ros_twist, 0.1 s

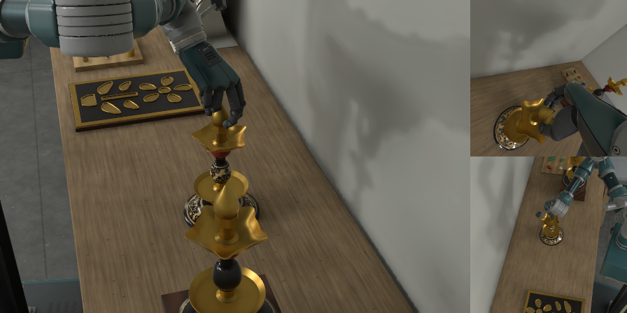R 464 -187 235, -1 0 -100, 67 -74 0, 36, tips 14 21 125, 24 72 125, 6 72 126, -10 43 56, -22 41 51. Base. Camera 402 -1246 888, 7 81 -58, 100 -8 0

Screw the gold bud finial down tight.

twist: {linear: {x: -0.004, y: -0.001, z: 0.004}, angular: {x: 0.01, y: 0.01, z: 1.30}}
gripper: {position: 0.041}
thumb: {thumb_x: 0.000, thumb_y: 0.000, thumb_z: 0.000}
index: {index_x: 0.000, index_y: 0.000, index_z: 0.000}
middle: {middle_x: 0.000, middle_y: 0.000, middle_z: 0.000}
ring: {ring_x: 0.000, ring_y: 0.005, ring_z: 0.034}
little: {little_x: 0.010, little_y: -0.022, little_z: 0.014}
cmd_vel: {linear: {x: 0.000, y: 0.000}, angular: {z: 0.00}}
